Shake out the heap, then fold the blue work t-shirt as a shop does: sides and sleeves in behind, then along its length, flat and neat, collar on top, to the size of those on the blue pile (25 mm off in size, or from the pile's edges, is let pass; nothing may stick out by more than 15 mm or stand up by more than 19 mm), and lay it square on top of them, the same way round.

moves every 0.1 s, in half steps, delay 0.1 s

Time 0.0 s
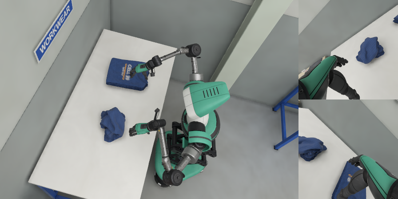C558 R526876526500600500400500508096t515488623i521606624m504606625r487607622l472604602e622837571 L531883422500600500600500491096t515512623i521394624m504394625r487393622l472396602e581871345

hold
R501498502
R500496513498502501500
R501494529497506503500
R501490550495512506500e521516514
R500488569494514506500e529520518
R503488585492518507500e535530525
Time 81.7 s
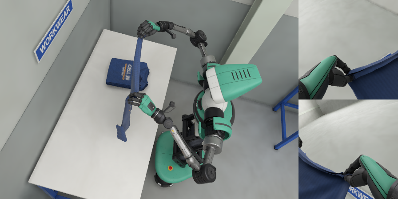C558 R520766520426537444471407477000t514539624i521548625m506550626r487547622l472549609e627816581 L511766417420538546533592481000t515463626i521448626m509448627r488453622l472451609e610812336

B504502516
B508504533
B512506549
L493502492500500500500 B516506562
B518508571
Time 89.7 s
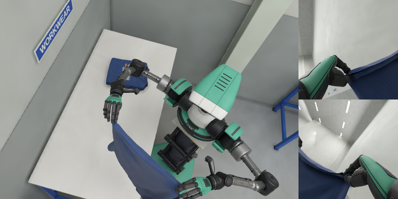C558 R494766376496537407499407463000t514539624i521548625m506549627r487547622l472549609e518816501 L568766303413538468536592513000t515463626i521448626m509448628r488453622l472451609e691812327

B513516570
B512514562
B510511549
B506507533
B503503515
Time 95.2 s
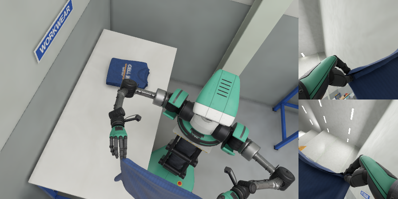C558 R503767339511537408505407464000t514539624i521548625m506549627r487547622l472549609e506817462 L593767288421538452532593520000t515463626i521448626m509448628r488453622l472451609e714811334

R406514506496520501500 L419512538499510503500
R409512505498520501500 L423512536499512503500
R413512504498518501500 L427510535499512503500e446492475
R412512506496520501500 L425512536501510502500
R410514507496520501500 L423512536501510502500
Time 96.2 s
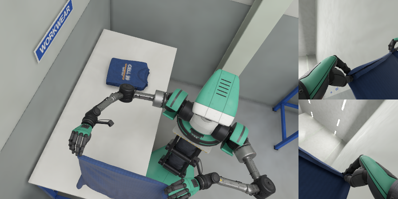C558 R455774342480531407495405470000t514539624i521548625m506550627r487547622l472549609e504822457 L552774307413536467533593513000t515463626i521448626m509448628r488453622l472451609e684811321

R409512505496520499500 L423512536501512502500
R409514505497520499500 L423510536501512502500
R409512505498520501500 L423512534501510502500
R416512505496520501500 L428512533499508503500
R444508503498514501500 L454508521498506501500
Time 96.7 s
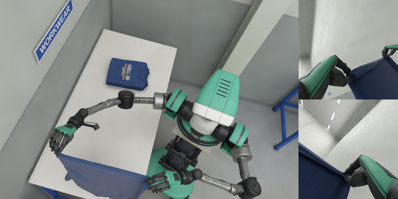C558 R432777343465528411490404473000t514539624i521548625m506550627r487547622l472549609e504824446 L532777316410535475533594510000t515463626i521448626m509448628r488453622l472451609e666813319

R477504501 L484502509
hold
hold
hold
L502498499
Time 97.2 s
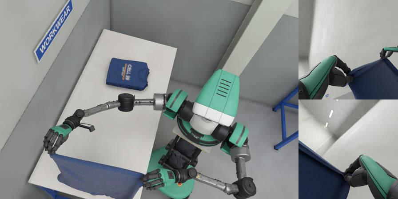C558 R427778343461528412489404474000t514539624i521548625m506550627r487547622l472549609e504824441 L528778319409534476533594509000t515463626i521448626m509448628r488453622l472451609e660814320

hold
hold
hold
hold
hold
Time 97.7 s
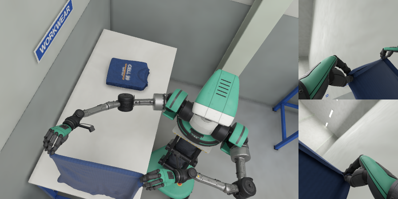C558 R427778343461528412489404474000t514539624i521548625m506550627r487547622l472549609e504824441 L528778318409535476533594509000t515463626i521448626m509448628r488453622l472451609e660814320

hold
hold
hold
hold
hold
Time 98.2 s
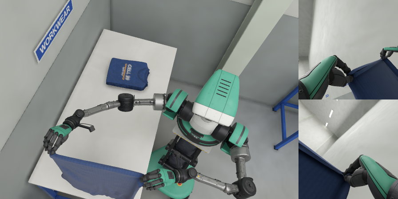C558 R427778343461528412489404474000t514539624i521548625m506550627r487547622l472549609e504824441 L528778318409534476533594509000t515463626i521448626m509448628r488453622l472451609e660814320

hold
hold
hold
hold
hold
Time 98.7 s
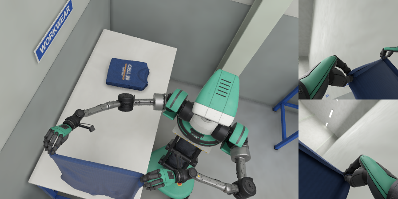C558 R427778343461528412489404474000t514539624i521548625m506550627r487547622l472549609e504824441 L528778318409534476533594509000t515463626i521448626m509448628r488453622l472451609e660814320

hold
hold
hold
hold
hold
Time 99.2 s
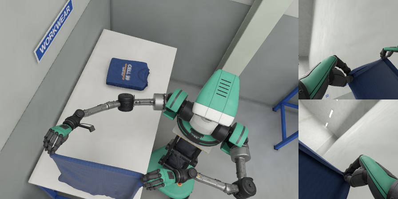C558 R427778343461528412489404474000t514539624i521548625m506550627r487547622l472549609e504824441 L528778318409534476533594509000t515463626i521448626m509448628r488453622l472451609e660814320

hold
hold
hold
hold
hold
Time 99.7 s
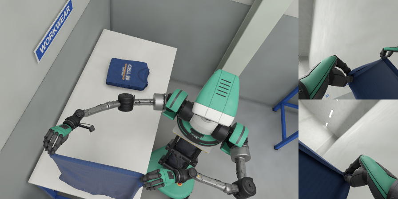C558 R427778343461528412489404474000t514539624i521548625m506550627r487547622l472549609e504824441 L528778318409534476533594509000t515463626i521448626m509448628r488453622l472451609e660814320

hold
hold
hold
hold
hold
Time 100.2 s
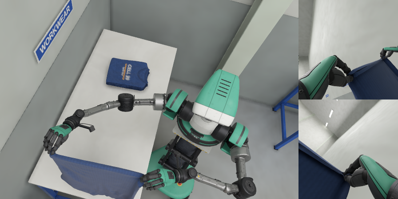C558 R427778343461528412489404474000t514539624i521548625m506550627r487547622l472549609e504824441 L528778318409534476533594509000t515463626i521448626m509448628r488453622l472451609e660814320

hold
hold
hold
hold
hold
hold
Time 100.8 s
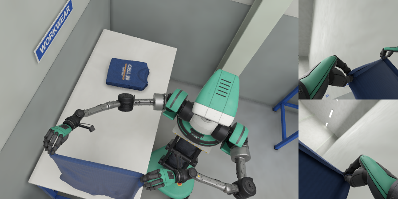C558 R427778343461528412489404474000t514539624i521548625m506550627r487547622l472549609e504824441 L528778318409534476533594509000t515463626i521448626m509448628r488453622l472451609e660814320

hold
hold
hold
R501500504 L503500503
R504510511502498499500 L505510511
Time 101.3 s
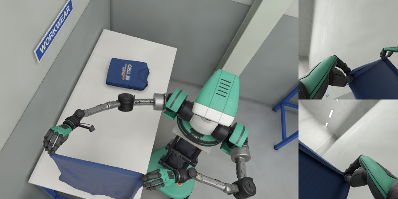C558 R427778343461528412489404474000t514539624i521548625m506550627r487547622l472549609e504824441 L528778318409534476533594509000t515463626i521448626m509448628r488453622l472451609e660814320

R505520524504496499500 L507520523501500497500
R507526529506496498500 L509526529
R506526532506496498500 L509526531501500497500
R507528529506494498500 L509528531501502497500e508508498
R507528529506494498500 L509526531501502496500e512500498
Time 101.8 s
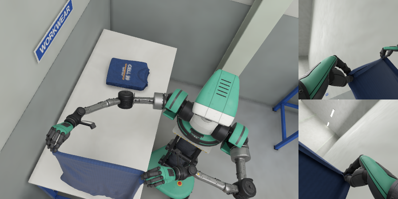C558 R428783348464531412488405471000t514539624i521548625m506550627r487547622l472549609e504826448 L529783323410536476535593509000t515463626i521448626m509448628r488453622l472451609e661817319

R509528529506494498500e501520529 L509528529e508506498
R507528529506496498500e502522527 L509530529501500496500e506510500
R506530527506496498500 L509530529e506508498
R506530527506496498500 L508530527501502496500e506508498
R506532527506496498500 L508530527501504496500e503512497
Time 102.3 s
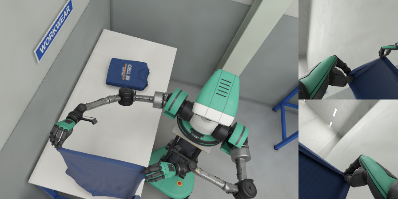C558 R430791355468536412488407467000t514539624i521548625m506550627r487547622l472549609e504831455 L531791330411539477537592510000t515463626i521448626m509448628r488453622l472451609e663819319

R508530527506496498500e504516526 L508528527501504496500e506510498
R506530527506496498500e503514524 L508530527501502496500
R506534527506496498500e503516524 L508534527503502495500
R506532527506496500500e506512527 L506530527
R508532525506496500500e505512524 L506530527501504496500
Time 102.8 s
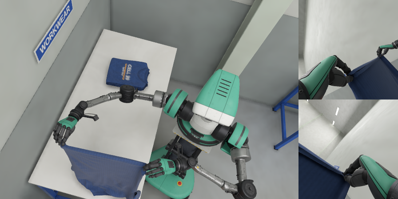C558 R431799362471540413487408462000t514539624i521548625m506550627r487547622l472549609e505834463 L533799337412542479541591510000t515463626i521448626m509448628r488453622l472451609e664822318

R506530525506496498500e507510523 L506530527501504496500
R506532525506496498500e507510523 L508532527501504496500
R506532527508496498500e507510523 L508532525501502496500
R508530525e504510520 L508530525501502496500
R505518517504498499500 L505518515
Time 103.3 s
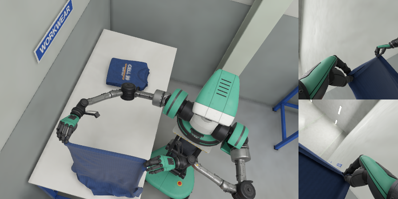C558 R433807368474545414487411457000t514539624i521548625m506550627r487547622l472549609e507837469 L534807344413545482544589509000t515463626i521448626m509448628r488453622l472451609e664825318

R502508508
hold
L502498499
hold
L503498501 B499500500
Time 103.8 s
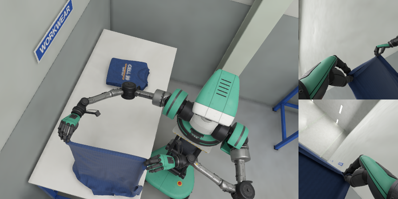C558 R434810371476546415487411456000t514539624i521548625m506550627r487547622l472549609e508837471 L535810345413546482545589510000t515463626i521448626m509448628r488453622l472451609e664826318

B494498500
B483494500
B470490500
B460487500
B452484500
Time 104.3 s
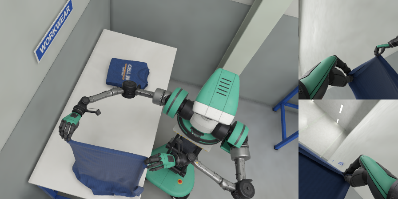C558 R434811374476547415487412455000t514539624i521548625m506550627r487547622l472549609e509837477 L536811349413547482546588510000t515463626i521448626m509448628r488453622l472451609e665826324

B448482500
B447482500
B451484500
B457486500
B467489500
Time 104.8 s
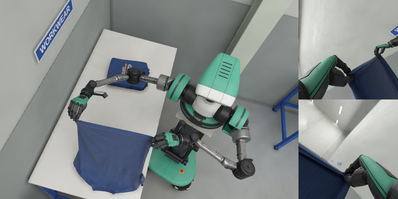C558 R441810403476546415487411456000t514539624i521548625m506550627r487547622l472549609e515837503 L542810378413546482545589509000t515463626i521448626m509448628r488453622l472451609e671826350

B479493500
hold
hold
hold
hold
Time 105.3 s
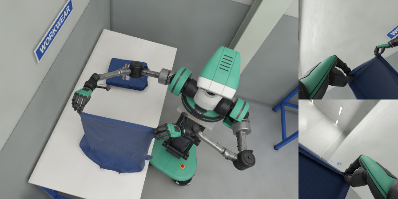C558 R443809413476546415487411456000t514539624i521548625m506550627r487547622l472549609e517837512 L545810388413546482545589509000t515463626i521448626m509448628r488453622l472451609e674826359

hold
hold
hold
hold
hold
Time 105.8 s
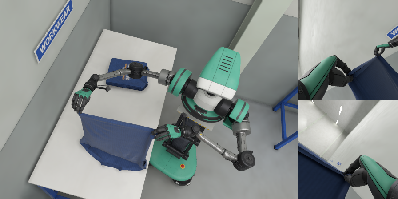C558 R443810413476546415487411456000t514539624i521548625m506550627r487547622l472549609e517837512 L545810388413546482545589509000t515463626i521448626m509448628r488453622l472451609e674826359

hold
hold
hold
hold
hold
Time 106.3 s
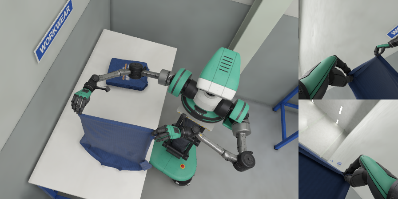C558 R443810412476546415487411455000t514539624i521548625m506550627r487547622l472549609e517837512 L545810387413546482545589510000t515463626i521448626m509448628r488453622l472451609e674826359

hold
hold
hold
hold
hold
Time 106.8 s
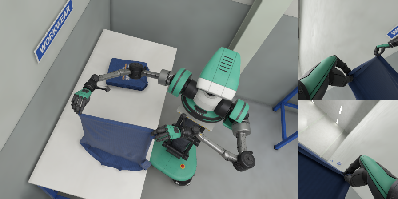C558 R443810412476546415487411455000t514539624i521548625m506550627r487547622l472549609e517837512 L544810387413546482545589510000t515463626i521448626m509448628r488453622l472451609e674826359

hold
hold
hold
hold
hold
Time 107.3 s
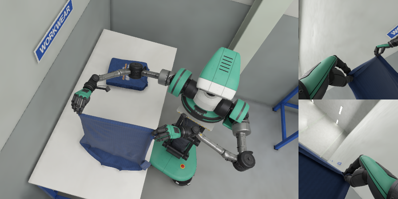C558 R443810412476546415487411455000t514539624i521548625m506550627r487547622l472549609e517837512 L545810387413546482545589509000t515463626i521448626m509448628r488453622l472451609e674826359

hold
hold
hold
hold
hold
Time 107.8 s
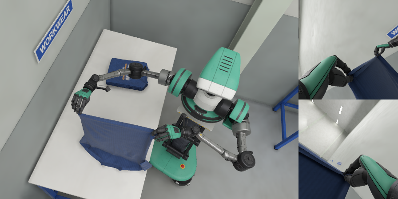C558 R443810412476546415487411455000t514539624i521548625m506550627r487547622l472549609e517837512 L545810387413546482545589509000t515463626i521448626m509448628r488453622l472451609e674826359

hold
hold
hold
hold
hold
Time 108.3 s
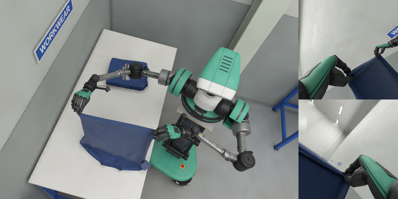C558 R443810412476546415487411455000t514539624i521548625m506550627r487547622l472549609e517837512 L545810387413546482545589509000t515463626i521448626m509448628r488453622l472451609e674826359

hold
hold
hold
hold
hold
hold
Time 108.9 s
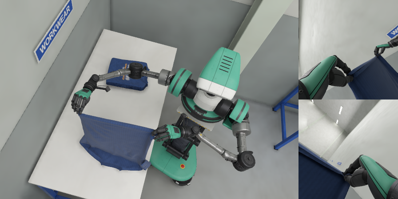C558 R443810412476546415487411455000t514539624i521548625m506550627r487547622l472549609e517837512 L545810387413546482545589509000t515463626i521448626m509448628r488453622l472451609e674826359

hold
hold
hold
hold
hold
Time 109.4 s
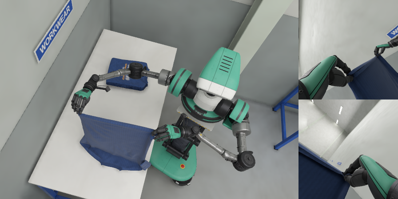C558 R443810412476546415487411455000t514539624i521548625m506550627r487547622l472549609e517837512 L545810387413546482545589509000t515463626i521448626m509448628r488453622l472451609e674826359

hold
hold
hold
hold
hold
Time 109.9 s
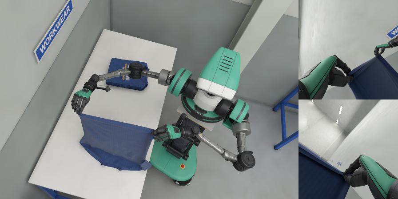C558 R443810412476546415487411455000t514539624i521548625m506550627r487547622l472549609e517837512 L545810387413546482545589509000t515463626i521448626m509448628r488453622l472451609e674826359

hold
hold
hold
hold
hold
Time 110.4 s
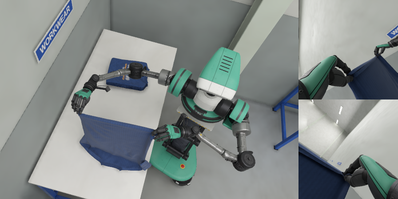C558 R443810412476546415487411455000t514539624i521548625m506550627r487547622l472549609e517837512 L545810387413546482545589509000t515463626i521448626m509448628r488453622l472451609e674826359

hold
hold
hold
hold
hold
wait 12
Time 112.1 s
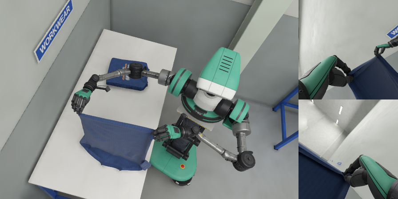C558 R443810412476546415487411455000t514539624i521548625m506550627r487547622l472549609e517837512 L545810387413546482545589509000t515463626i521448626m509448628r488453622l472451609e674826359

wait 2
R500500500 L500500500
R500508500e500520492 L500508500e494534500
R500520500e500544485 L502520499e489568499
R499536498e498562482 L501534497e485592500
R499544498e498572482 L501544496e485598500
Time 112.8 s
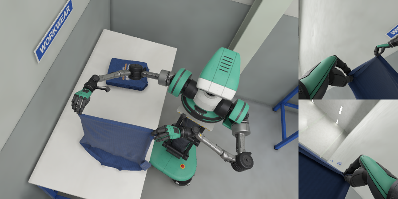C558 R443812412476546415487411455000t514539624i521548625m506550627r487547622l472549609e517841511 L545812387413546482545589509000t515463626i521448626m509448628r488453622l472451609e673832359

R499552498e498578480 L499550496e484602503
R499558498e500580479 L501556497e485602505
R500550500e498570482 L502550499e486590502
R500544500e497564484 L502544499500498500500e485578500
R502542499e498562486 L502542499e485572500
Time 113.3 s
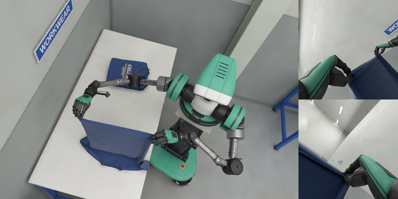C558 R443825411475546415487411456000t514539624i521548625m506550627r487547622l472549609e517860506 L544825386413547483546588510000t515463626i521448626m509448628r488453622l472451609e669856360

R502544499502500499500e498560486 L502544499e485572500
R500546500e498560486 L502546499e487574500
R500548500e497562484 L500548500e485576500
R499544498e497560484 L500542500e485570500
R500542500e498558486 L500542500e485568500
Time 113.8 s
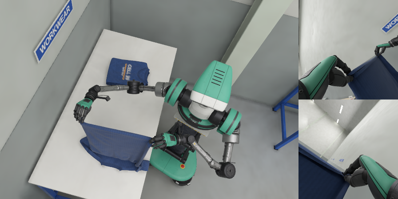C558 R443837411476547415487412455000t514540624i521548625m506550627r487547622l472549609e517876503 L544837386414547482546588510000t515463626i521448626m509448628r488453622l472451609e665875360

R500540500e496554487 L502538499e487564498
R500542500e496556487 L502542499e485568498
R500542500e497560484 L502544499e484572501
R500544500e497560484 L502544499e482572502
R500542500e497558484 L502540499e481568500
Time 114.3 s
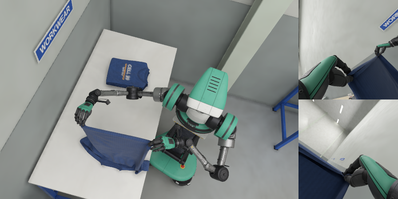C558 R443847411476547415487412455000t514540624i521548625m506550627r487547622l472549609e516890499 L544848386414547482546588510000t515463626i521448626m509448628r488453622l472451609e661892360

R503540501e495558485 L502540499e479570500
R503540501e496562480 L503542501e476576503
R501538502e495562478 L503538501e472576504
R501528502498500501500e491554478 L503528501e467568502
R501516504e493538479 L503516501e471550507
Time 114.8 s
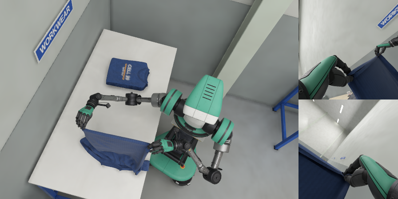C558 R443858411475547415487412455000t514540624i521548625m506550627r487547622l472549609e515906495 L544858386413547483546588510000t515463626i521448626m509448628r488453622l472451609e656910361

R503502503e497520482 L503502503499498503500e480530510
R503494503 Le495510510
hold
hold
hold
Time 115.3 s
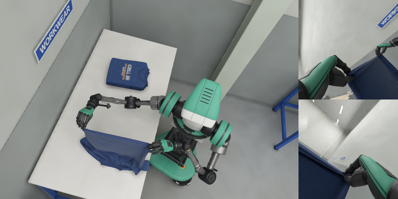C558 R443859412475546415487411456000t514540624i521548625m506550627r487547622l472549609e514911492 L545859387413546482545589509000t515463626i521448626m509448628r488453622l472451609e651917362

hold
B499500500
B494498500
B484494500
B471490500
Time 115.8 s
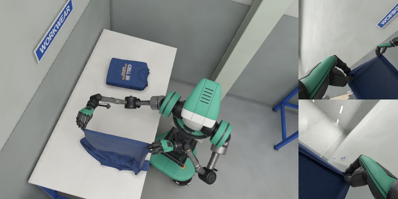C558 R443860412475546415487411455000t514540624i521548625m506550627r487547622l472549609e515911493 L545860387413546482545589510000t515463626i521448626m509448628r488453622l472451609e652917363

B460486500
B451483500
B444481500
B440480500
B439479500
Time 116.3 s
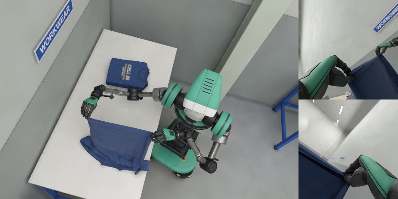C558 R448860433475546415487411456000t514540624i521548625m506550627r487547622l472549609e519911513 L549860408413546482545589510000t515463626i521448626m509448628r488453622l472451609e656917384

B441479500
B445481500
B453484500
B462487500
B474491500
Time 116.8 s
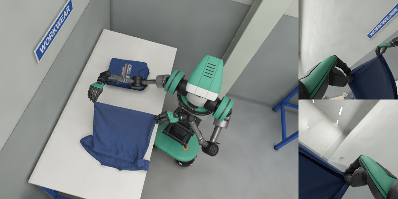C558 R455859463475546415487411456000t514540624i521548625m506550627r487547622l472549609e526911542 L556859438413546481545589509000t515463626i521448626m509448628r488453622l472451609e663917413

B486495501
hold
hold
hold
hold
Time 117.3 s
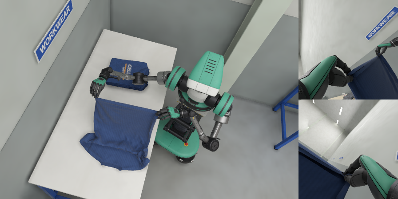C558 R456860469476546415487411456000t514540624i521548625m506550627r487547622l472549609e527911549 L557860444413546481545589510000t515463626i521448626m509448628r488453622l472451609e665917420

hold
hold
hold
hold
hold
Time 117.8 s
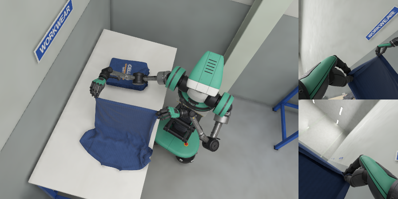C558 R456860469476546415487411456000t514540624i521548625m506550627r487547622l472549609e527911549 L557860444413546481545589510000t515463626i521448626m509448628r488453622l472451609e665917420

R501498502 L501498502
hold
hold
hold
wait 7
R503524510506500498500 L504524511502498493500
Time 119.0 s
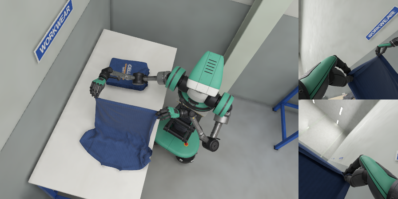C558 R456860469476546415487411456000t514540624i521548625m506550627r487547622l472549609e527911549 L557860444413546482545589510000t515463626i521448626m509448628r488453622l472451609e664917420

R506550519513500496500 L507548521504498486500
R506566525517500495500 L506564527505498482500
R506564525518500497500 L506564527505498482500
R507564523520500496500 L506564527505496482500
R507566523520498496500 L506564525505496482500
